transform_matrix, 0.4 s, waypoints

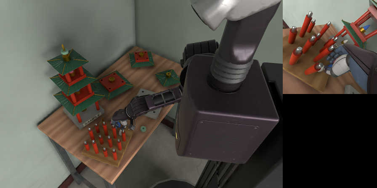R 350 -213 861, 0 1 -100, 98 -21 0, 16, tips 13 28 102, 19 57 105, 5 56 104, -8 34 54, -18 33 49. Base. Camera 171 329 1703, 10 -67 -74, -99 -14 0
matrix: 0.210 0.978 -0.001 0.350 0.978 -0.210 0.006 -0.213 0.006 -0.002 -1.000 0.861; gripper: 0.016; thumb: 0.013 0.028 0.102; index: 0.019 0.057 0.105; middle: 0.005 0.056 0.104; ring: -0.008 0.034 0.054; little: -0.018 0.033 0.049
base: 0.000 0.000 0.000

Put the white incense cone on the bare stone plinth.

matrix: 0.214 0.977 0.000 0.350 0.977 -0.214 0.007 -0.213 0.007 -0.002 -1.000 0.855; gripper: 0.031; thumb: 0.013 0.017 0.105; index: 0.020 0.062 0.106; middle: 0.005 0.062 0.105; ring: -0.008 0.034 0.055; little: -0.018 0.033 0.050
